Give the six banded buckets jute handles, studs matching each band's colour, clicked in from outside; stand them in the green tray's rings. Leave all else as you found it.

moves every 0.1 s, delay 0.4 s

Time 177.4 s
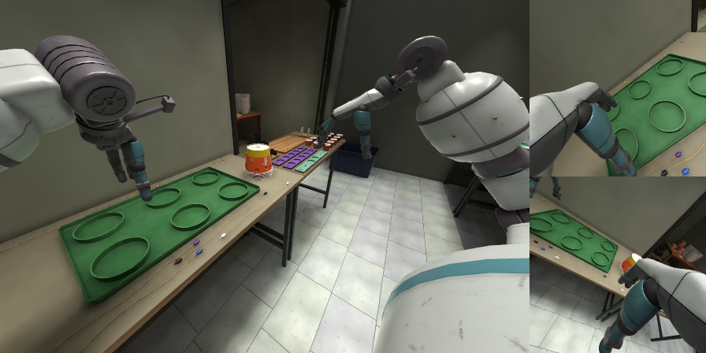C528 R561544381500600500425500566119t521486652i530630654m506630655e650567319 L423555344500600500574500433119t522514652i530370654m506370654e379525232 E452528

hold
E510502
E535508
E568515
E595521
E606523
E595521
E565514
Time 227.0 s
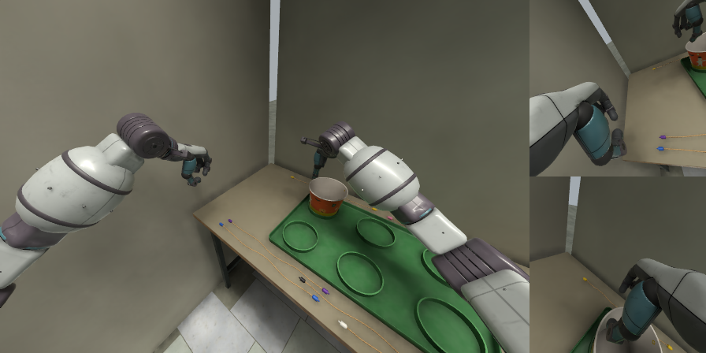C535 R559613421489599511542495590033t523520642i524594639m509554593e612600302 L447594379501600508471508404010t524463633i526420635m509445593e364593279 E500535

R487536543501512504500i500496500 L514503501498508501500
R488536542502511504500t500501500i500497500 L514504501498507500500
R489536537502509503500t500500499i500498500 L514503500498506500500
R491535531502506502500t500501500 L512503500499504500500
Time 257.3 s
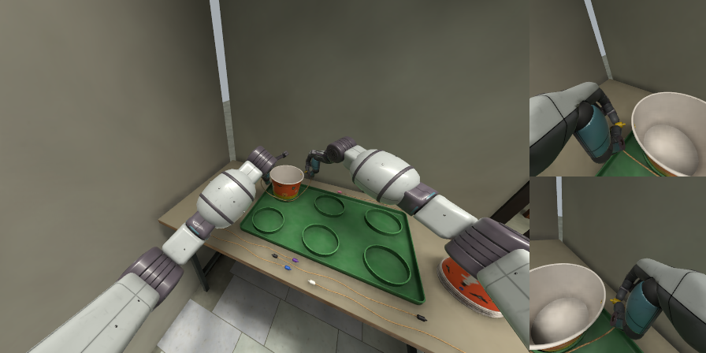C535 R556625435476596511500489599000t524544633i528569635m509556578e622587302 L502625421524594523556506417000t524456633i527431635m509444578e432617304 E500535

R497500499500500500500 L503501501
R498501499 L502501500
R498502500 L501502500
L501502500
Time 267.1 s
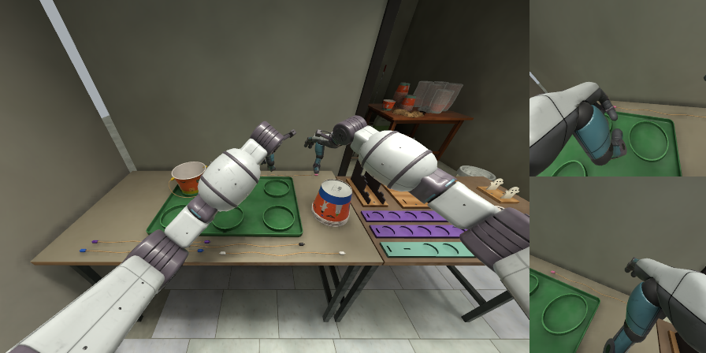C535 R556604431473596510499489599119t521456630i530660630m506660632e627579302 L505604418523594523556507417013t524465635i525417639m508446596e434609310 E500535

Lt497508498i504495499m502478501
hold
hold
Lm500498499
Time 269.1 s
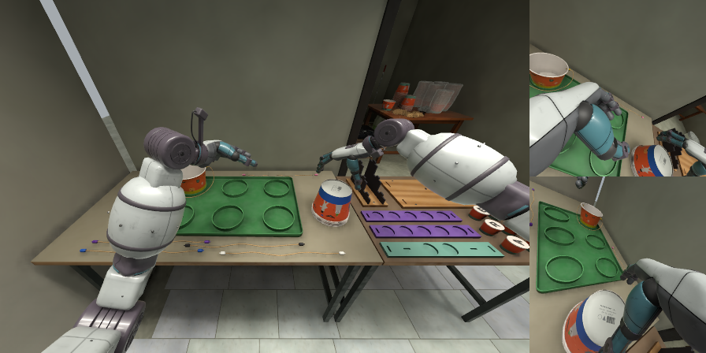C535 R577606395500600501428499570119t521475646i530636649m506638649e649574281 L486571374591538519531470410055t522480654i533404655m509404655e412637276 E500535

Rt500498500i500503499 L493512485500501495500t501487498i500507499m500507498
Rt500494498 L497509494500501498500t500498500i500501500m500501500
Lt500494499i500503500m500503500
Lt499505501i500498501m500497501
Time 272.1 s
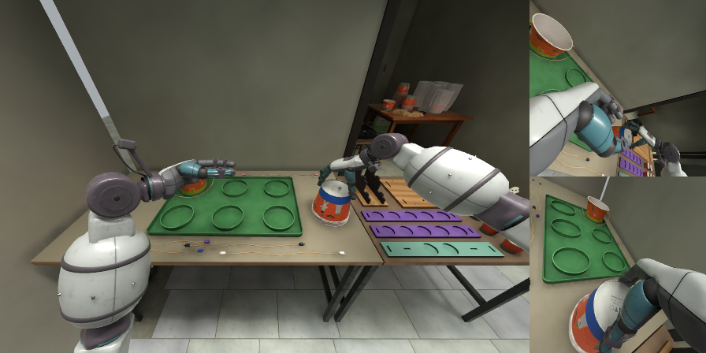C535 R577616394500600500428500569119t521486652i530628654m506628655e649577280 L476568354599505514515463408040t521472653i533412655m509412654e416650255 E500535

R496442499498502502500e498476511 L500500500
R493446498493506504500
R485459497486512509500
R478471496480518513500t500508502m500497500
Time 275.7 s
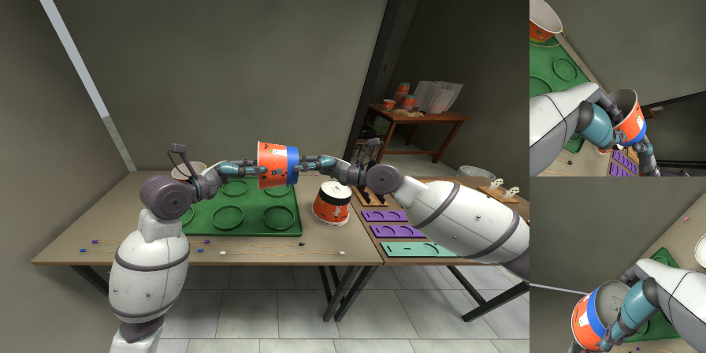C535 R528577376400500499499537593112t521491653i530623655m506624655e654588265 L499570359598503520519463409007t522456654i534430655m509428655e427652258 E500535

Lt500495498i500504499m500502498
Lt500497498i500503499
Li500503499m500503499
Lt500497499m499503499
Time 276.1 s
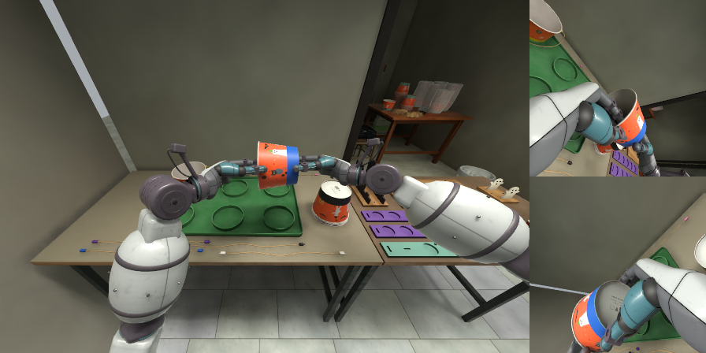C535 R528576376400500499499537593112t521491653i530623655m506624655e654588265 L499570359598503520519463409001t522451654i534428655m509432655e427652258 E500535

Lt500495499i499503499m499504499
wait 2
Rt500506501i500496501m500498500 Lt500494498
Rt500502500i500499500m500499500
Rt500499500i500501500m500501500 Li500503499
Lm500504498
Rt500499500i500501500m500501500
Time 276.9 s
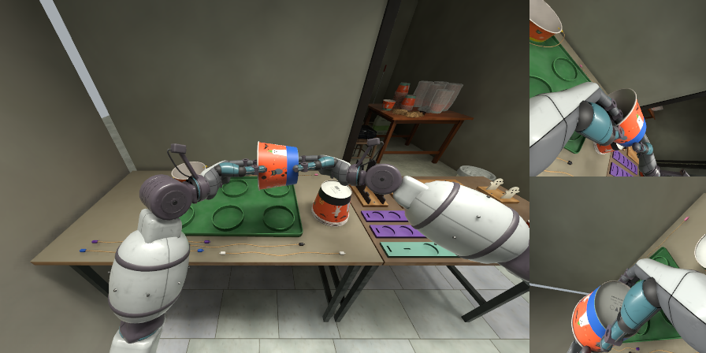C535 R528576376400500499499537593112t521491653i530623655m506624655e654588265 L499570359598503520519463409000t522450653i533431654m509432655e427652258 E500535

Rt500499500i500501500m500501500
Rt500498499i500502500m500503500 Lt501494498i499503499
Rt500492497i500508498m500508498
Rt500488494i500512495m500513495
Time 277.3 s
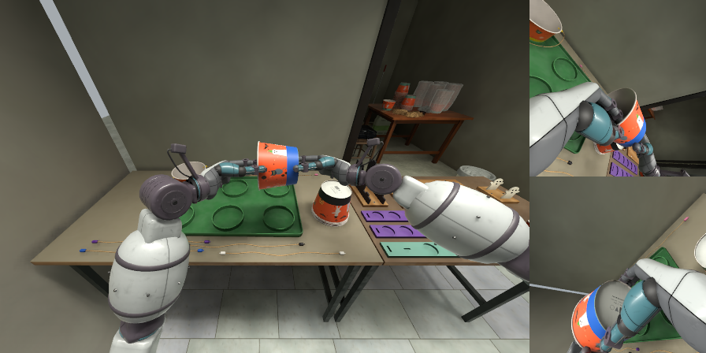C535 R528577376400500499500537593117t521489653i530626654m506626655e654588265 L499570359598503520519463409000t522450653i534431654m509433654e427652258 E500535

Rt501487493i500518491m500513493 Lt500493497
Rt497490494i500511493m500510493
Rt500495497i500505496 Li499504499
Ri500499499 Lt500492498
hold
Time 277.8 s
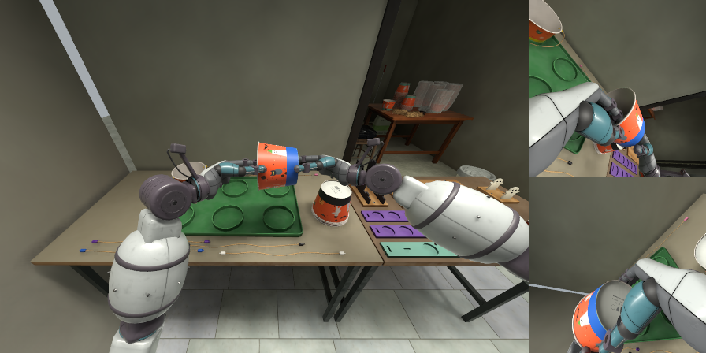C535 R528577376400500499499537593119t521480649i530635651m506636652e654588265 L499570359598503520519463409000t522450653i533431654m509433654e427652258 E500535

hold
hold
R502500500
R509500500
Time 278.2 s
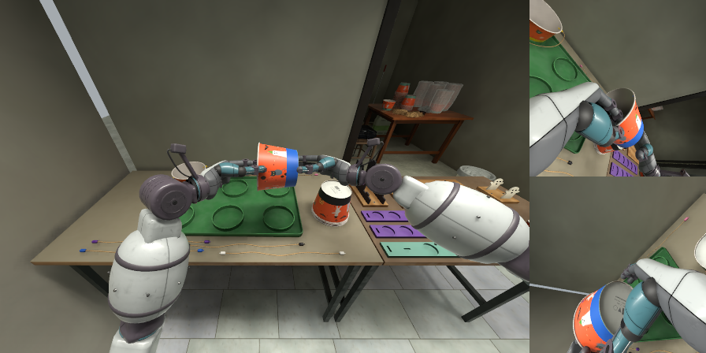C535 R528577376400500499499537593119t521473645i530643646m505643646e654588265 L499570359598503520519463409000t522450653i533431654m509433654e427652258 E500535

R519500500
R530500500 L495499499
R537501500500498497500 L490500499500500502500
R536502500501495491500 L483503505500499507500
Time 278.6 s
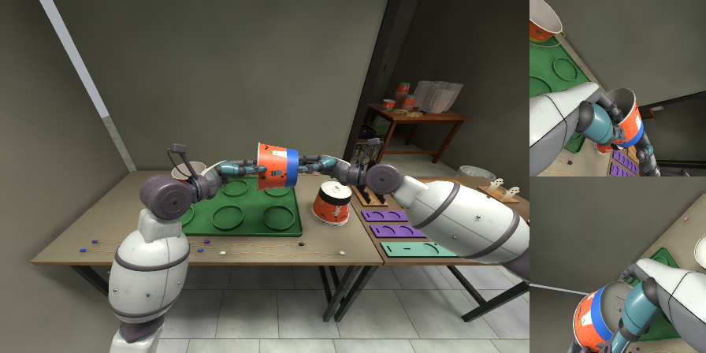C535 R529577376400500499499537593119t521473645i530643646m505643646e655588264 L499570359598503520519463409000t522450653i533431655m509433654e427652258 E500535

R530504499502492483500 L478507515499497514500
R523506500504488474500 L479513528499496523500
R518508501505486468500e499475521 L483518539498494531500
R515509500506485466500e496475525 L487521546498493536500
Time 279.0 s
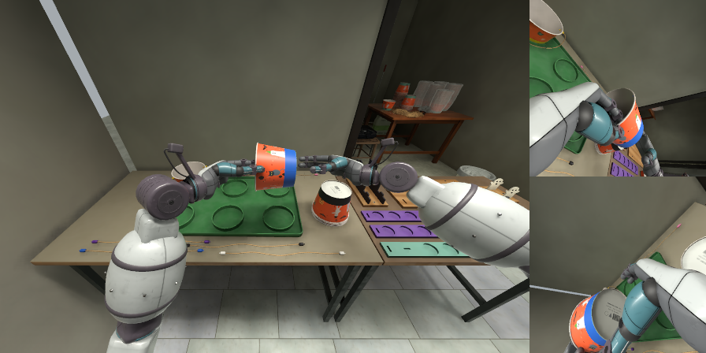C535 R542577376400504498499537593119t521473645i530643646m505644646e658586258 L495570359598505520521464409000t522450653i533431655m509433654e422650258 E500535

R515509499508484465500 L488522548498492538500
R514510498511484465500 L490522548498492539500
R513510497513484466500 L491523548498492539500
R511511495515484467500 L492523549498492539500
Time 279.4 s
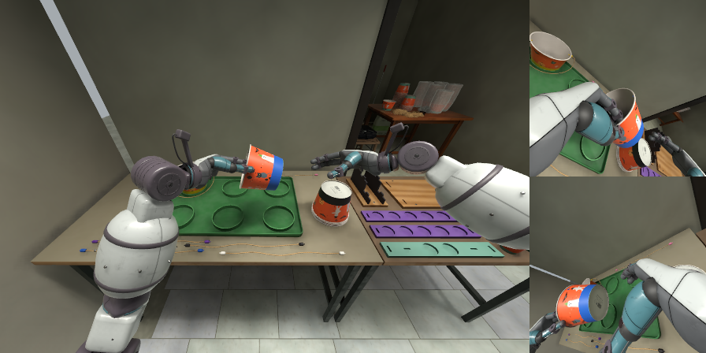C535 R552582375411542482496532595119t521473645i530643646m505644646e659576264 L487578372588540526539473412000t522450653i533431655m509433654e409636275 E500535

R512511495516485468500 L493525549498492539500e509457542
R513512494517485470500 L495527547498492538500e515460538
R513513494517485473500 L495530545499492537500e521467533
R512514494514488479500 L496535539499493532500e522478524
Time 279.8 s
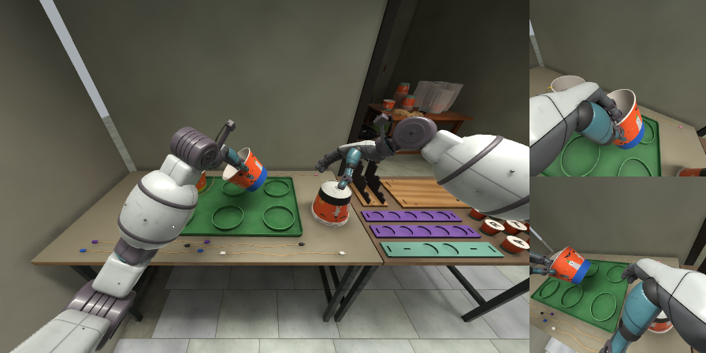C535 R559588374447582476486519597119t521473645i530643646m505644646e657570272 L481590393549581532557497418000t522450653i533431655m509433654e406618294 E500535

R511513495510492486500 L497538532499495525500e521488516
R508508497506496493500 L498533522500497515500e515497507
R504504498502498497500 L499524513501499506500
L501513505
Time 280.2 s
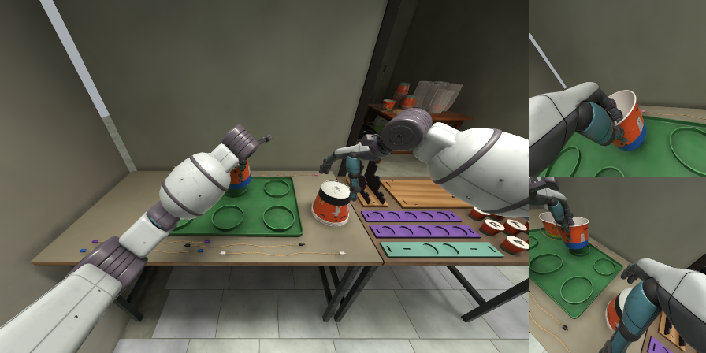C535 R566594372490599493470504595119t521473645i530643646m506644646e658567271 L475602413496595531560527424000t522450653i533431655m509433654e413604308 E500535

hold
L501501500
hold
hold
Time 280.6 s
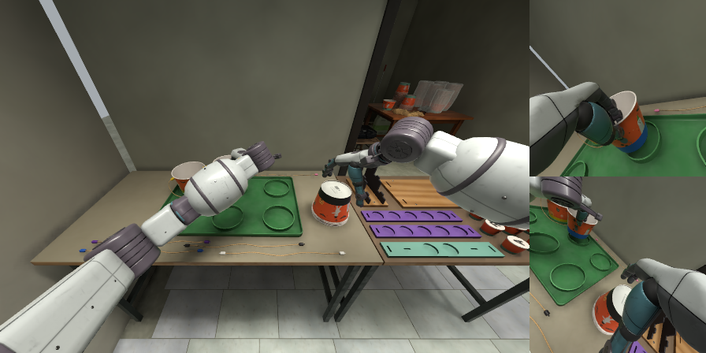C535 R570598371500600500465500594119t521473645i530643646m506644646e659567268 L473614422477593529557537427000t522450653i533431655m509433654e417603310 E500535

hold
R500500500
L501500500
L501500501500500501500
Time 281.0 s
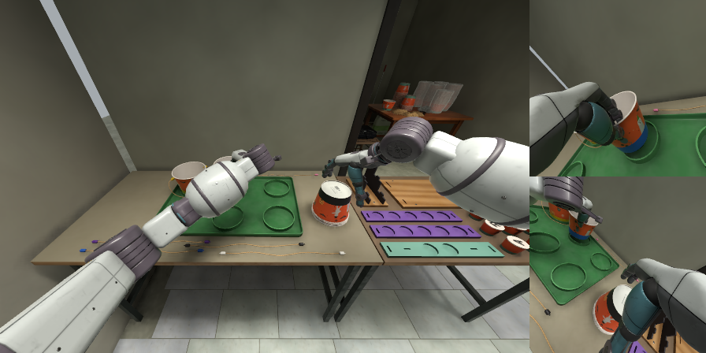C535 R569598371500600500465500594119t521473645i530643646m506644646e659567269 L473615422477593530557537427000t522450653i533431655m509433654e418603310 E500535

hold
hold
hold
Rt500501500m500498500
Rt500503502i497497503m500479503
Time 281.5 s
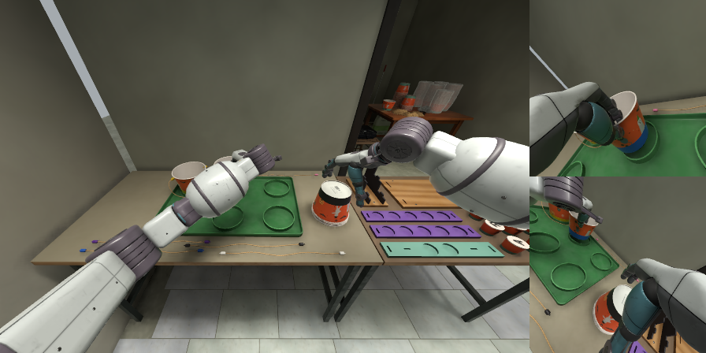C535 R570598371500600499465500594119t521473645i530643646m506644646e659567269 L473615422477593530556538427000t522450653i533431655m509433654e418603310 E500535

Rt500507505i494492506m501437489
Rt501512507i493488507m502420462
Rt501511506i495489505m503436446 Lt499493498i500505498
hold
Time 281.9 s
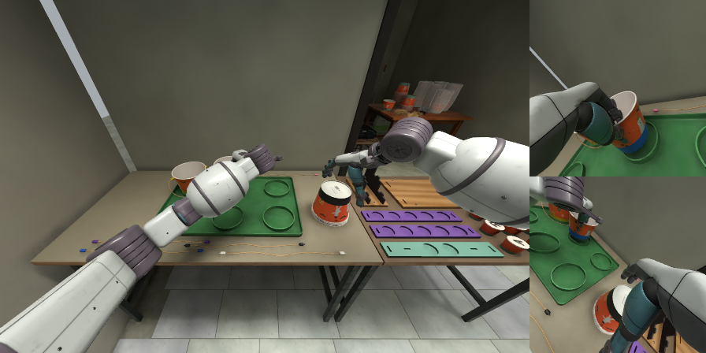C535 R570598371500600499465500594119t521473645i530643646m506642646e659567269 L474615422477593530556538427000t522450653i533431655m509433654e418603310 E500535

Rt500503501i499497501
Rm500498494
hold
Rt499503501i499497501 L501502500500500499500
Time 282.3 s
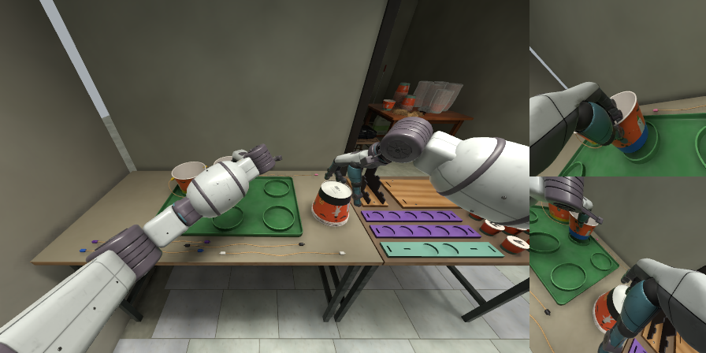C535 R570598371500600499465500594090t522484651i523631652m508558605e659567269 L474615422477593530556538427000t522450653i533431654m509432654e418603310 E500535

Rt499507502i499494502 L502505500500500498500
Rt500510501i500491501 L502509500500500497500
Rt500511501i500489501 L502514500500500497500
Rt500510500i500489500 L502516500
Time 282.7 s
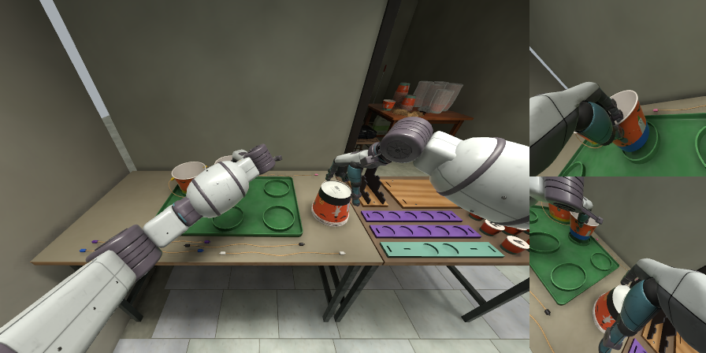C535 R570598371500600499465500594085t522487652i522629653m508554593e659567269 L474615422477593530557537427000t522450653i534432654m509432654e418603310 E500535

Rt500509500i500490500 L501516500500500499500
Rt500510500i500490500 L501512500
Rt500510500i500489497 L500508499
Rt500509497i500489491 L500503500
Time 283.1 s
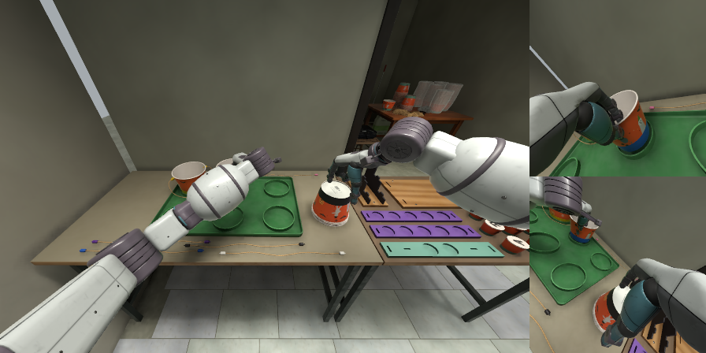C535 R570598371500600499465500594066t521499654i521616655m508554593e659567269 L475621422481594530558535427000t522450653i534432654m509432654e419606308 E500535

Rt501509491i502489486 L500503500
Rt502509486i503491484
Rt503509483i503491489
Rt502507487i502491494
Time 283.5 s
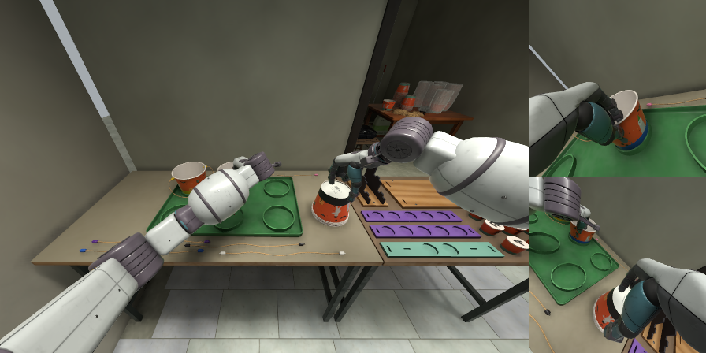C535 R570598371500600500465500594046t521511653i522601651m508554593e659567269 L475624422481594530558535427000t522450653i534432654m509432655e419608308 E500535

Rt500508493i501490499
Rt500509498i501495500
Rt500510499i501495500 L499503501
Ri500496500 Le498497501
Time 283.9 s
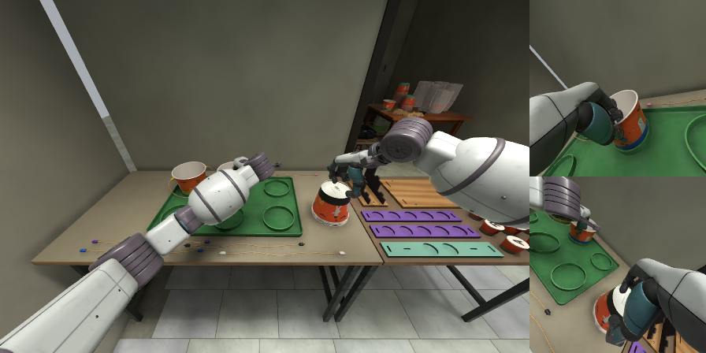C535 R570598371500600500465500594029t525523636i525589635m508554593e659567269 L475624422481594530558535427000t521450653i534432654m509432654e419608307 E500535

Rt500502500
Rt499500500i500498500
Rt500501500
Rt500503500
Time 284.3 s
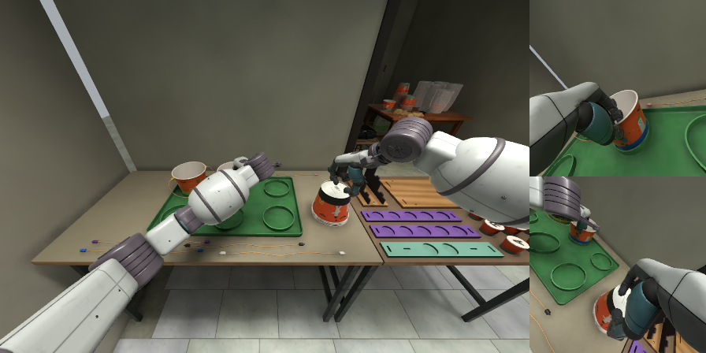C535 R570598371500600500465500594014t524533633i526582635m508554593e659567269 L475624422481594530558535427000t521450653i534432654m509432654e419608308 E500535

R500500501t500501499i500498499m500500499 L500501501t501493498
Rt500502499i500496499m500500496
Rt500502499
Ri500497499m500500496
Rt500502499i500499499m500500496 L500500500
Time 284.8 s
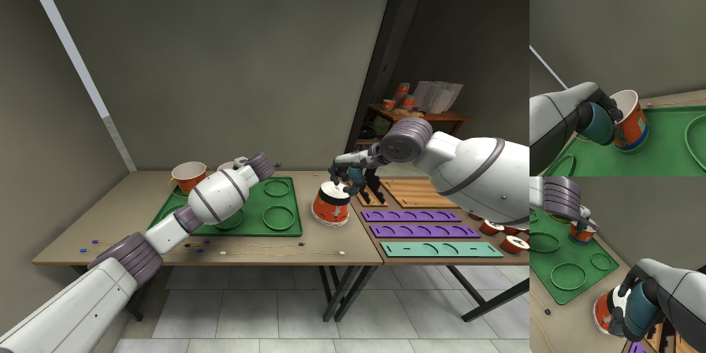C535 R570598371500600500465500594012t524535633i526580635m508554593e659567269 L475624422481594530558535427000t521450653i534432654m509432654e419607308 E500535

Rm500500496
Rt500502500m500500496
Rm500500496
Rt500498502i499504502m500500507 Lt500494498i499503499m500503499
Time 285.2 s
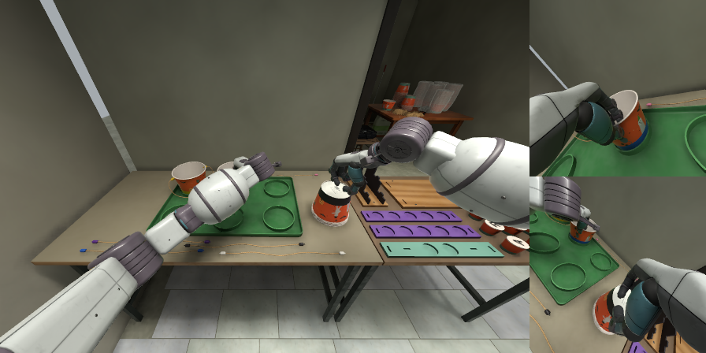C535 R570598371500600500465500594008t524537632i527576634m508554589e659567269 L475624422481594530558535427000t522450653i534432654m509432654e419607308 E500535

Rt500498501m500501508 Lt500498499i500501499m500501499
Rm500501508 Lt500501500i500499500m500499500
Ri500501500m500500503
Lt500501500i500499500m500499500
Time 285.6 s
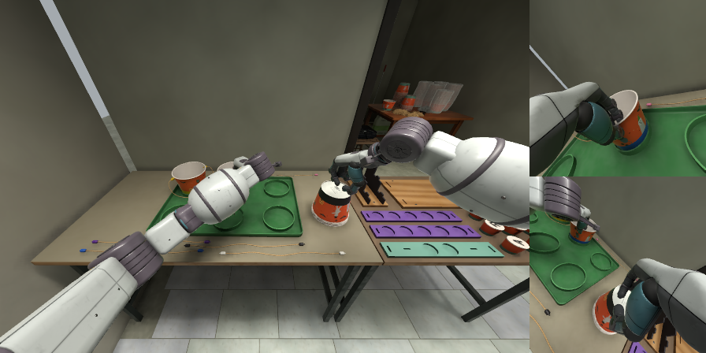C535 R570598371500600499465500594006t524539632i527576634m508554584e659567269 L475624422481594530558535427000t522450653i534432654m509432654e419607308 E500535

Lt500501500i500499500m500499500
Lt500503500i500497500m500497500
Lt500508500i500493500m500494500
Lt500509500i500492500m500493500
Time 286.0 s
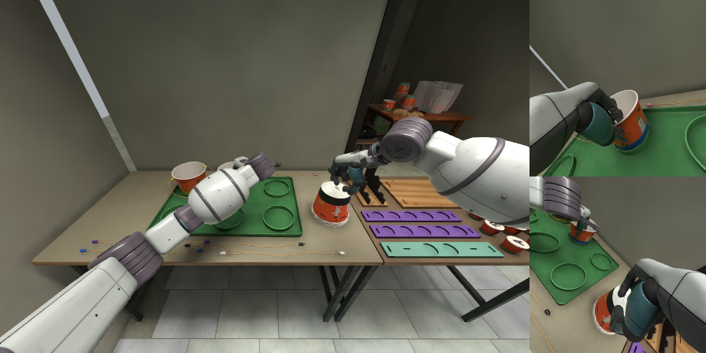C535 R570598371500600499465500594010t524537633i526580635m508554593e659567269 L475624422481594530558535427001t522451653i534430654m509431655e419607308 E500535

Li500495501
hold
hold
hold
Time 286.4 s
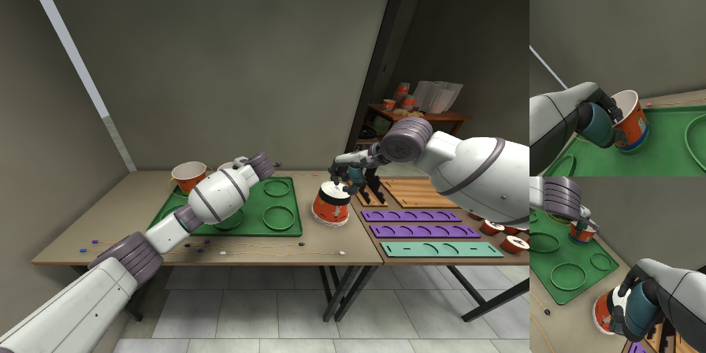C535 R570598371500600499465500594010t524537633i526580635m508554593e659567269 L475624422481594530558535427012t522458653i534424654m509425655e419607308 E500535

L500498500
L500493499
L500483499
L500474499
L501466499
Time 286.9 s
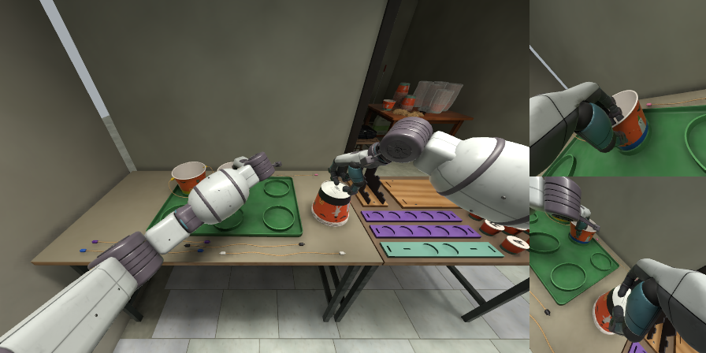C535 R570598371500600499465500594010t524537633i526580635m508554593e659567269 L475623422481594530558535427018t522461653i534422655m509423655e419607308 E500535

L501462499e500482511
L501465500
L500475500
L500487500
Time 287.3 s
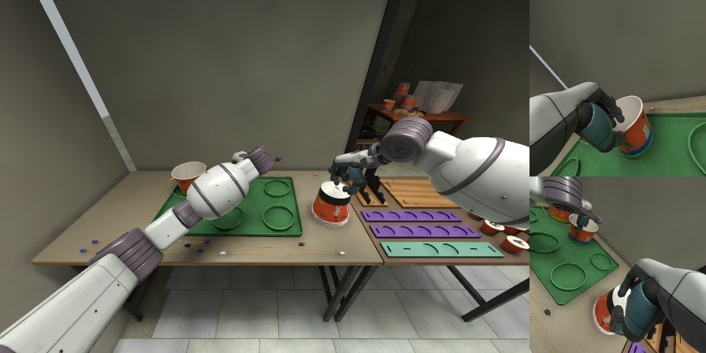C535 R570598371500600499465500594010t524537633i526580635m508554593e659567269 L475613422481594530558535427018t522461653i534422655m509423655e419604310 E500535

L500495500
hold
hold
L495493497499504500500t500503500i500498500m500497500
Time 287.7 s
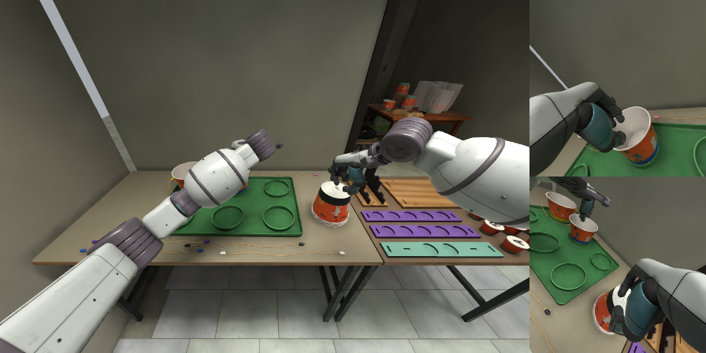C535 R570598371500600499465500594010t524537633i526580635m508554593e659567269 L475602422481594530558535427018t522461653i534422655m509423655e419599313 E500535

L487487494497509499500t500506500i500494500m500494500
L472484487494516498500t500508500i500493500m500492500
L458486480493521497500e440496476
L445493473492524496500m500497500e427497464
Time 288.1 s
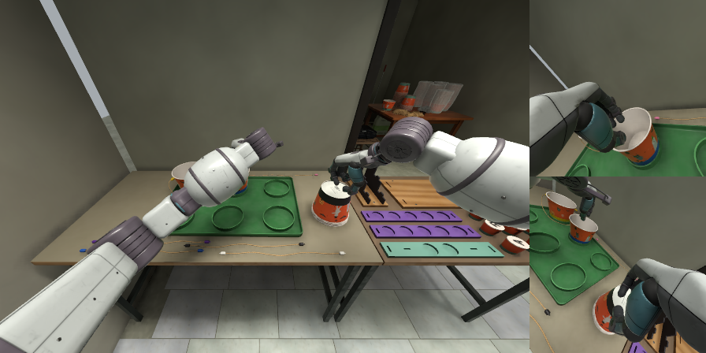C535 R570598371500600499465500594010t524537633i526580635m508554593e659567268 L475601421482594529557535425019t522461653i534422655m509422655e417598312 E500535

L439501469491526496500e424497455
L438506468490527497500e427494450
L438506469490527498500
L438505469490527499500
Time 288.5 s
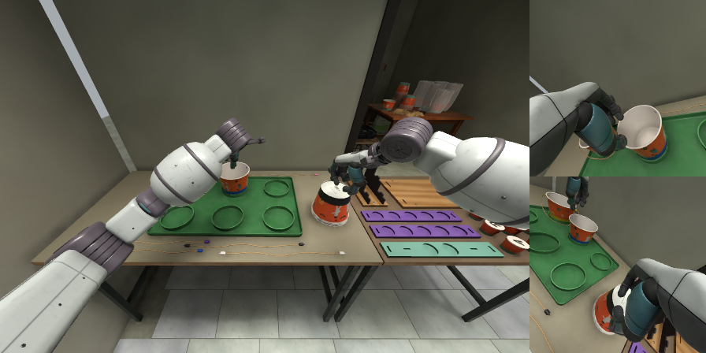C535 R570598371500600500465500594010t524537633i526580635m508554593e659567268 L460596413492597524534526410033t522469653i534415655m509415655e395597303 E500535

L438505468490527500500
L438505469491527501500
L439506469491527501500
L439507469490527502500
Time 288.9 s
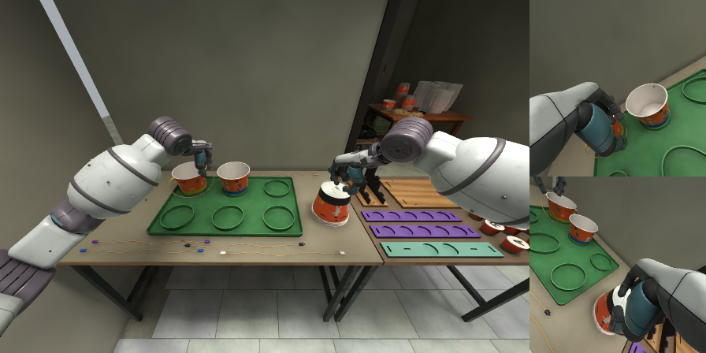C535 R570598371500600500465500594010t524537633i526580635m508554593e659567268 L434598399501599512496512401034t521469653i534415655m509415655e367593282 E500535

L439506469490527503500
R500500501 L440506469491527504500
L440506468492527505500
L440506468493527506500
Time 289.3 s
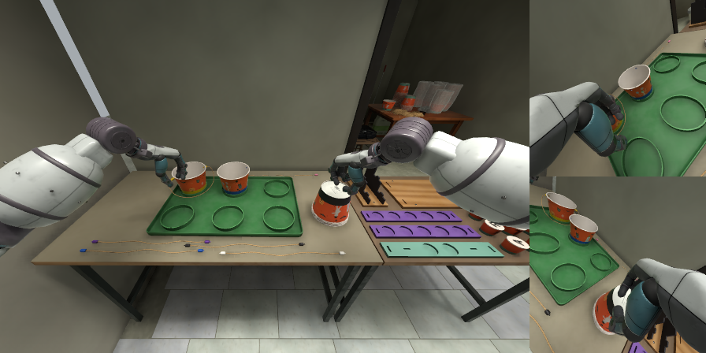C535 R570598371500600500465500594010t524537633i526580635m508554593e659567269 L409601385500600500458499409034t522469653i534415655m509415655e351584266 E500535

L440507468493527507500
L440507467493526508500
L441507467494526508500e490483486
L444511468495527509500e490484485
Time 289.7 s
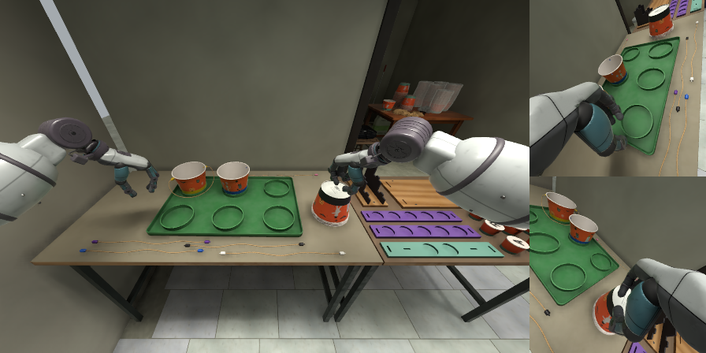C535 R570598371500600500465500594010t524537633i526580635m508554593e659567269 L383603371490599492427487433034t521469653i534415655m509415655e344577256 E500535

L448519469496527509500
R500500500 L456533474497525509500
R500499501501500500500 L463545479497521508500
L470554482498515506500
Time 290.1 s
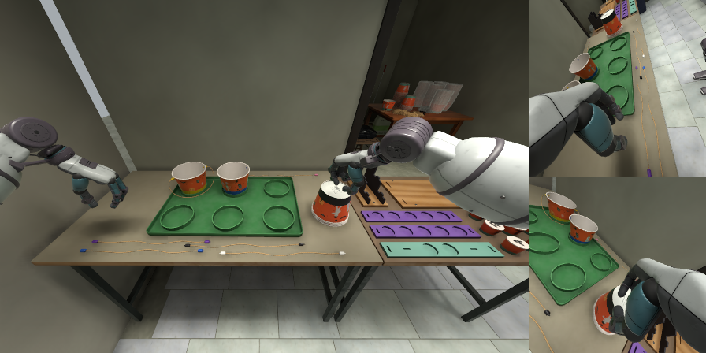C535 R570598371500600500465500594010t524537633i526580635m508554593e659567269 L358606357475597492409474467034t521469653i534415655m509415655e340570249 E500535

R500500500 L475553485499509503500
L481541489
L487527493
L494513496
